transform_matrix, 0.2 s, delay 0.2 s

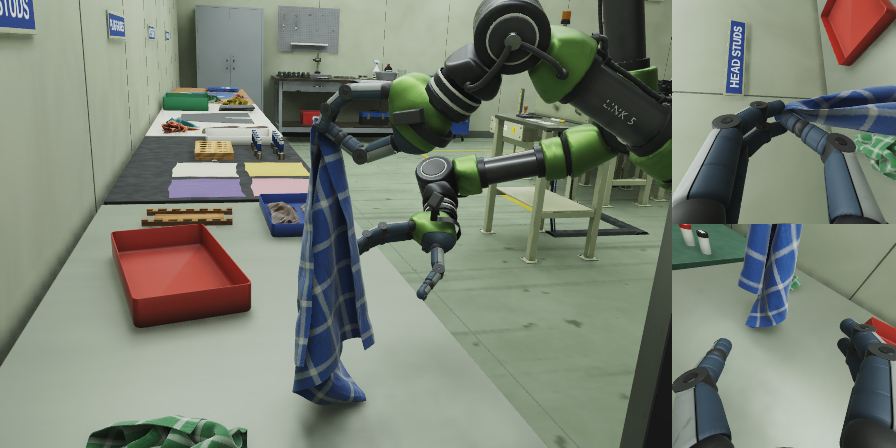R 421 -150 971, 78 49 -38, 61 -71 34, 120, tips 0 -69 146, 12 68 146, -12 68 147. L 566 13 1226, 75 -63 -20, -18 10 -98, 0, tips 0 4 142, 12 -7 145, -12 -1 143. Base. Camera 707 726 1316, -20 -94 -29, -98 20 4
right matrix: 0.102 0.613 0.784 0.421 0.503 -0.711 0.491 -0.150 0.858 0.345 -0.381 0.971; gripper: 0.120; thumb: 0.000 -0.069 0.146; index: 0.012 0.068 0.146; middle: -0.012 0.068 0.147
left matrix: -0.632 -0.181 0.754 0.566 -0.774 0.100 -0.625 0.013 0.038 -0.978 -0.203 1.226; gripper: 0.000; thumb: 0.000 0.004 0.142; index: 0.012 -0.007 0.145; middle: -0.012 -0.001 0.143
base: 0.000 0.000 0.000

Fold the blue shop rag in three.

right matrix: 0.101 0.613 0.783 0.422 0.503 -0.711 0.491 -0.151 0.858 0.344 -0.381 0.976; thumb: 0.000 -0.068 0.145
left matrix: -0.632 -0.181 0.753 0.566 -0.774 0.100 -0.625 0.013 0.038 -0.978 -0.203 1.231; thumb: 0.000 -0.009 0.135; index: 0.012 0.007 0.139; middle: -0.012 0.007 0.139
